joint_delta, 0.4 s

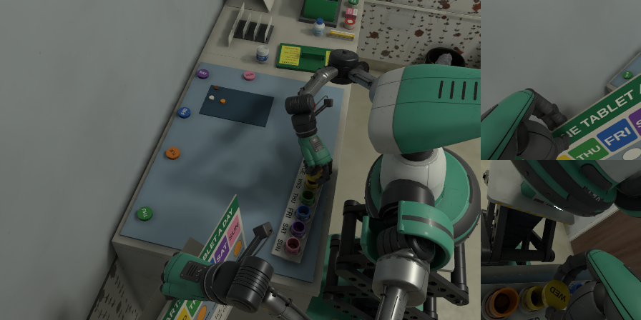R joints 80 49 -62 130 115 -85 -62, 295 -55 104, 6 7 -100, -78 63 0, 37, tips 16 21 124, 24 73 125, 6 73 125, -10 43 56, -22 42 51. L joints 135 82 -78 88 96 -88 -2, 494 461 365, 14 -3 -99, -97 20 -14, 0, tips 14 -39 124, 23 -53 125, 5 -53 124, -10 -43 56, -22 -42 51. Torso joints 167. Base. Camera 335 755 1172, 13 -59 -79, -97 -25 2

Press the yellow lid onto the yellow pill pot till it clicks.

R495503500509502500499485t500509498i499495499m500496499r500500500l500500500 L501499501500500499501500t500489496i500506497m500507496r500500500l500500500 B500500500
